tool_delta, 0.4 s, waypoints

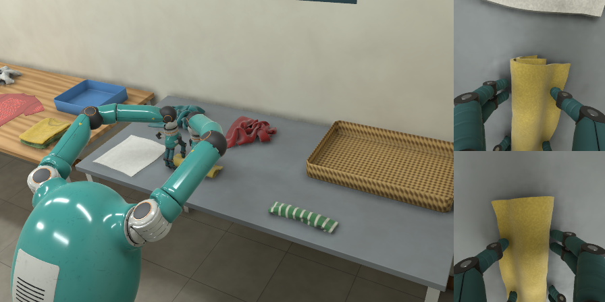R -211 1130 1551, 0 100 2, -50 2 -87, 67, tips 0 -43 145, 12 42 147, -12 41 146. L -325 1130 1616, 1 100 3, 50 -3 87, 67, tips 0 43 146, 12 -42 147, -12 -42 147. Base. Camera 1153, -5 56 82, 100 10 0

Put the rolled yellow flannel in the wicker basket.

R500500502500500500490t500507500i500494500m500494500 L500500501500500500493t500496500i500503500m500503500 B500500500
